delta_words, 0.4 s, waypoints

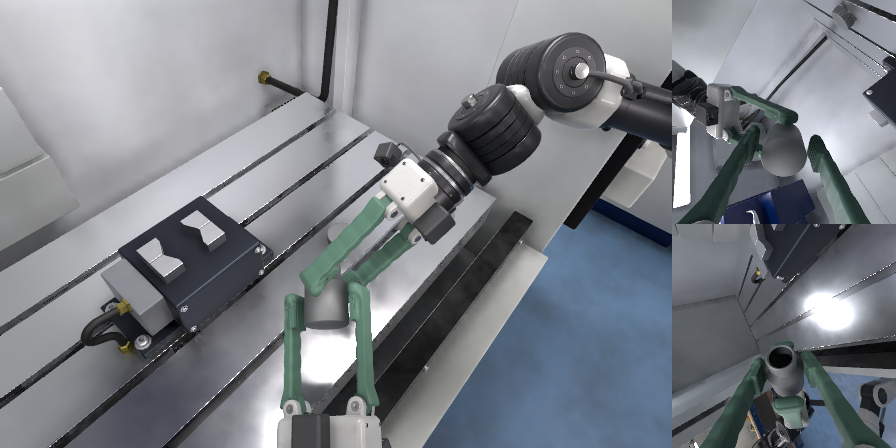R 14 425 262, -69 56 -46, 51 83 23, 47. L 10 433 242, -4 -26 97, -86 51 10, 66. Camera 630, 4 77 64, 100 -5 0

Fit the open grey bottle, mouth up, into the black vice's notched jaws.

R left 8 up 7 away 31 tipaway 2 close 9 L right 1 down 4 near 17 open 17
